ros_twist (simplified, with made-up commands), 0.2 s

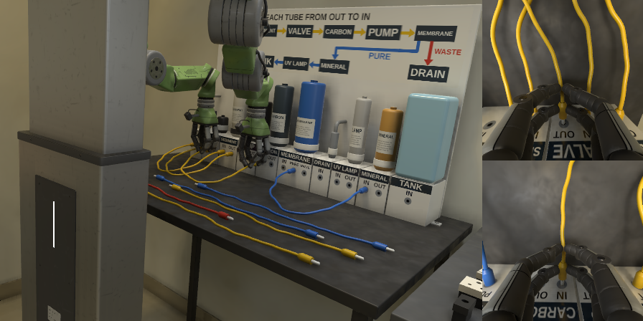R 514 15 58, 4 0 -100, 4 100 0, 0, tips 19 -6 147, 18 10 148, -18 11 146, -18 -12 145. L 532 239 60, 4 -1 -100, 14 99 0, 0, tips 18 6 147, 18 -10 147, -18 -11 145, -18 12 145. Base. Camera -598 -721 351, 80 56 -21, 59 -80 9

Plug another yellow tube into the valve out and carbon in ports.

right_twist: {linear: {x: 0.033, y: -0.002, z: 0.012}, angular: {x: 0.00, y: 0.00, z: 0.00}}
right_gripper: {position: 0.000}
right_thumb: {thumb_x: 0.000, thumb_y: 0.000, thumb_z: 0.000}
right_index: {index_x: 0.000, index_y: 0.000, index_z: 0.000}
right_middle: {middle_x: 0.000, middle_y: 0.000, middle_z: 0.000}
right_ring: {ring_x: 0.000, ring_y: 0.000, ring_z: 0.000}
left_twist: {linear: {x: 0.038, y: -0.003, z: 0.004}, angular: {x: 0.03, y: -0.02, z: 0.00}}
left_gripper: {position: 0.000}
left_thumb: {thumb_x: 0.000, thumb_y: 0.000, thumb_z: 0.000}
left_index: {index_x: 0.000, index_y: 0.000, index_z: 0.000}
left_middle: {middle_x: 0.000, middle_y: 0.000, middle_z: 0.000}
left_ring: {ring_x: 0.000, ring_y: 0.000, ring_z: 0.000}
cmd_vel: {linear: {x: 0.000, y: 0.000}, angular: {z: 0.00}}
